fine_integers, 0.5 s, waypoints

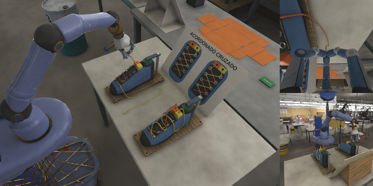R 643 139 137, 27 -1 -96, 51 85 13, 0, tips 0 -9 132, 8 5 133, -5 3 131. Base. Camera 282 -612 856, 31 53 -79, 86 -51 0
64277,13885,13651,7915,27593,901,33,0,-902,13215,826,483,13256,-508,302,13098,0,0,0

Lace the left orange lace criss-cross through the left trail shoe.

56028,14984,3963,7838,27570,1030,0,0,-402,12828,324,-7,12855,-11,8,12705,4,-11,0
